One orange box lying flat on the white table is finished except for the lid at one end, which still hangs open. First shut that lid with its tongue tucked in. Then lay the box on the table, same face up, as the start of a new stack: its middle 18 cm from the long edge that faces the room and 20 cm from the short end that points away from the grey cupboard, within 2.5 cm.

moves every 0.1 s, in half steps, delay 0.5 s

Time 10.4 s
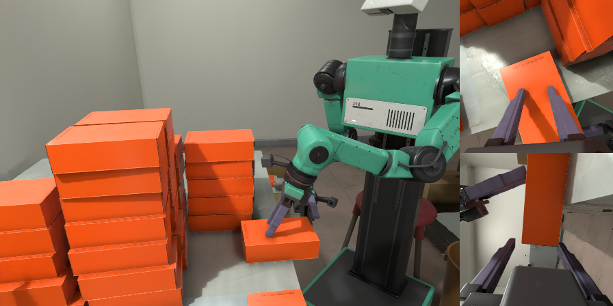C522 R548624419488500401500600500074e603601530 L518617414460591509522500598040e611582426

R484498503
hold
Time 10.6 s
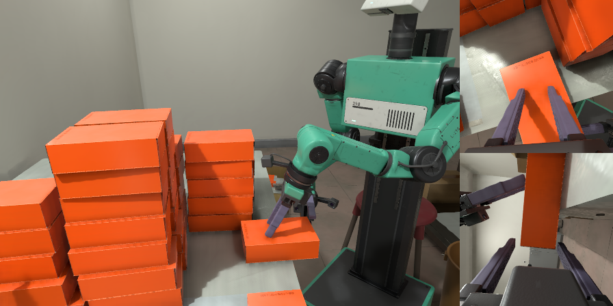C522 R545624420483500402500600500074e605600529 L518617414460591509522500598040e611582426

hold
R502500499501500502475
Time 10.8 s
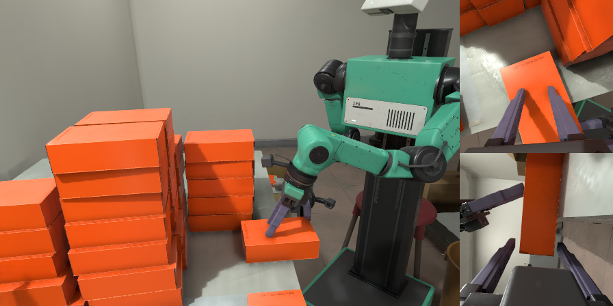C522 R543624420482499402500600499074e604600528 L518617414460591509522500598040e611582426

hold
hold
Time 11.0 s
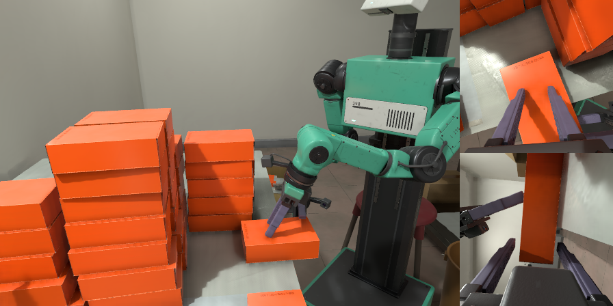C522 R539624420482499402500600499074e602601528 L518617414460591509522500598040e611582426

hold
L505502496
L511472474
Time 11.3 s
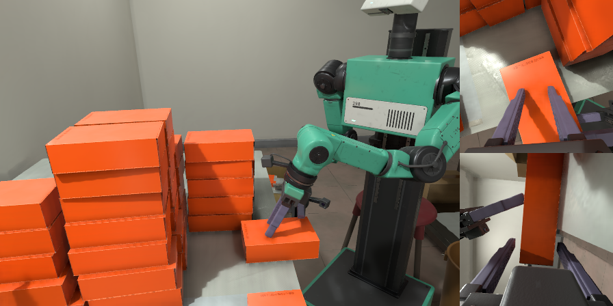C522 R539624420482499402500600499074e602601528 L518617414460591509522500598040e611582426

R500494500 L517442448
R501478497 L526438431
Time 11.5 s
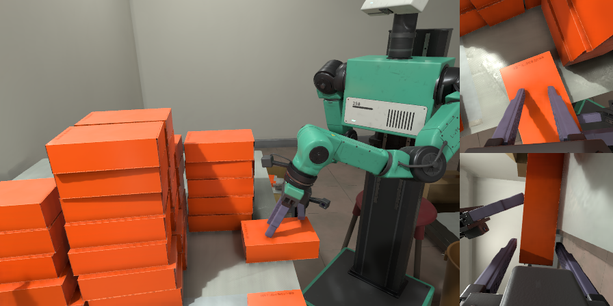C522 R539624420482499402500600499053e602601528 L518617414460591509522500598040e611582426

R501458496 L535450420
R496436493502500499497 L541464411
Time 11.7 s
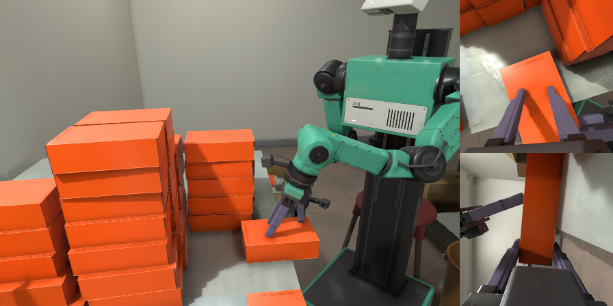C522 R539624420482500402500600500051e602601528 L518617414460591509522500598040e611582426

R490420488e507500487 L543472409e519480454
R485406486503500501500e509502468 L543474409
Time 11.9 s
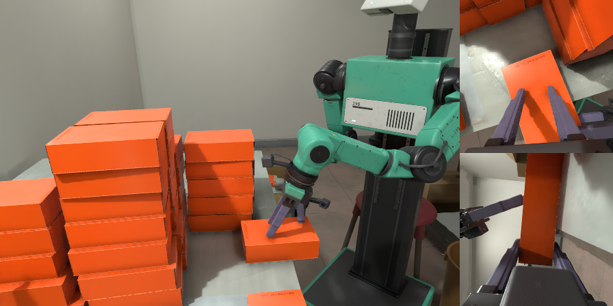C522 R539624420482499402500600500051e602601528 L519615411461592509522500598040e611581424

R484396484504498501500e495506466 L544474408
R483394485504500501500e481508466 L545476410
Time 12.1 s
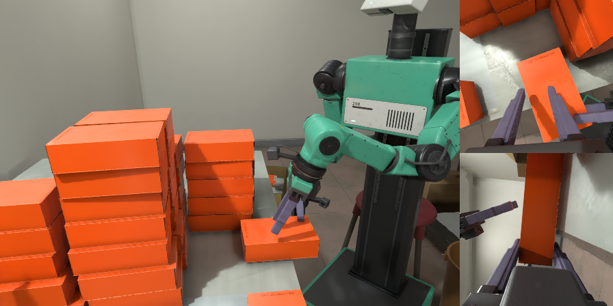C522 R539622420482500402500600500051e602601528 L521608404461592509522500598040e611578421

R482400489503500501500e472508465 L541478418
R490438495502500499500e478506478 L524484450
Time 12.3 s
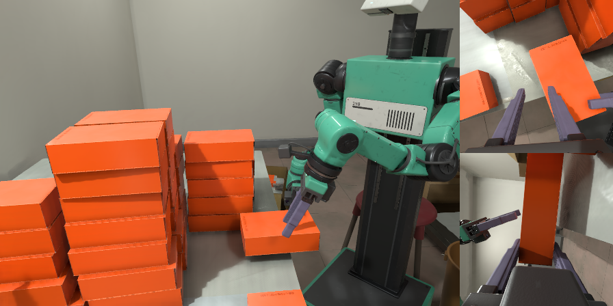C522 R538615419482500402500600500051e602601529 L526604394461592509522500598040e612577417

R497480499
R501496502
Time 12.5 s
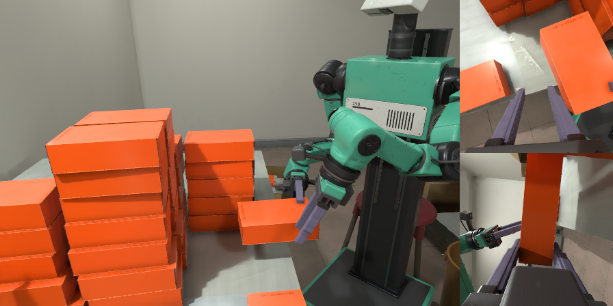C522 R537608418483501402500600501051e603601526 L530602386461592509522500598040e615574411

L501498504
hold
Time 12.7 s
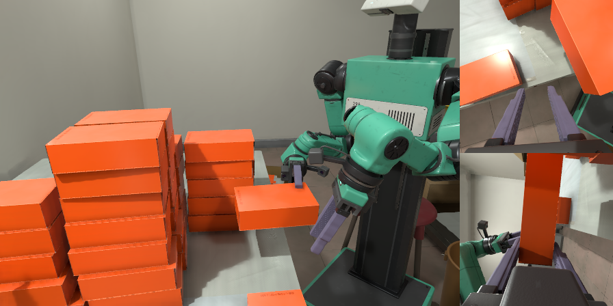C522 R535594415483504402500600504051e601602522 L536599374461592509522500598040e617571407

hold
hold
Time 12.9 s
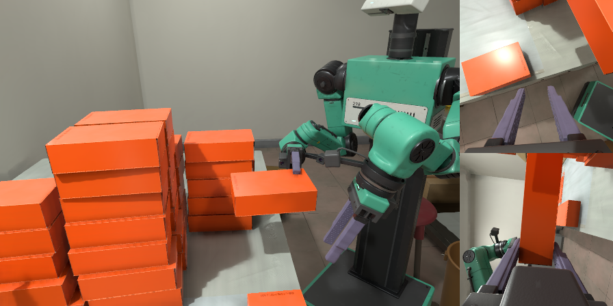C522 R533586414483505402500600505051e599603519 L539597367461592509522499598040e617568405

R503498501 L503498503
hold
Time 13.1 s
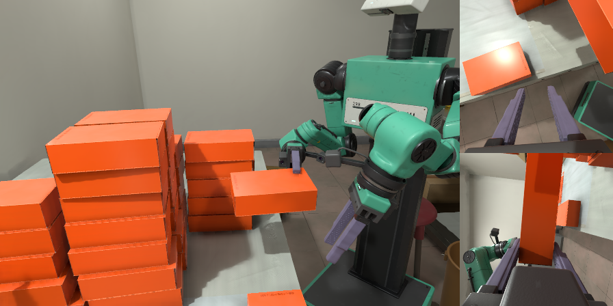C522 R533586414483505402500600505051e599603519 L539597367461592509522500598040e617568404

L503498501
hold
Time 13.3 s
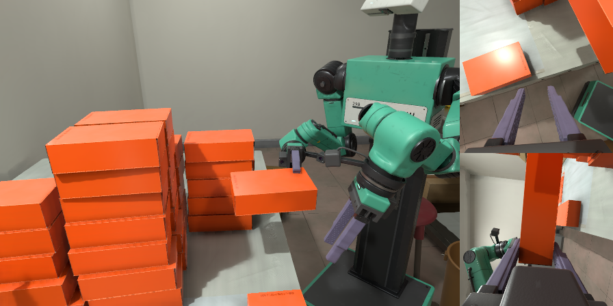C522 R533586414483505402500600505051e599603519 L539597367461592509522500598040e617568405

hold
R492454494501500502500e472506484
